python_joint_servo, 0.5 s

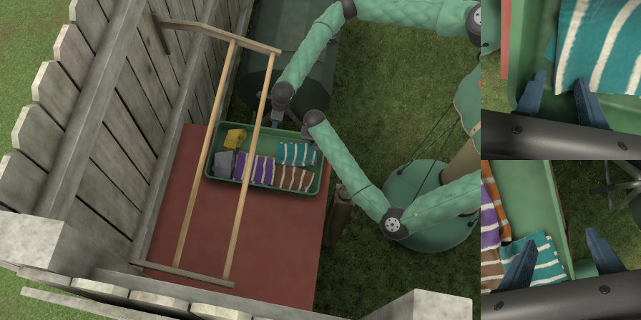R joints 62 47 -70 98 -116 89 71, 829 -286 149, 12 -5 -99, -41 -91 0, 60. L joints 56 8 -79 87 59 -96 -39, 677 -185 27, -8 4 -100, 91 -40 -9, 36. Torso joints 847. Base. Camera 1044 626 1820, -2 -42 -91, -97 21 -8
right.servo_j([1.090, 0.819, -1.226, 1.704, -2.029, 1.547, 1.246])
right.gripper.move(0.060)
left.servo_j([0.971, 0.144, -1.376, 1.521, 1.031, -1.674, -0.679])
left.gripper.move(0.036)
torso.move(0.847)
base.move(0.000, 0.000, 0.000)

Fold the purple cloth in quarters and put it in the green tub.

right.servo_j([1.090, 0.818, -1.226, 1.702, -2.029, 1.546, 1.245])
left.servo_j([0.966, 0.142, -1.380, 1.512, 1.025, -1.666, -0.684])
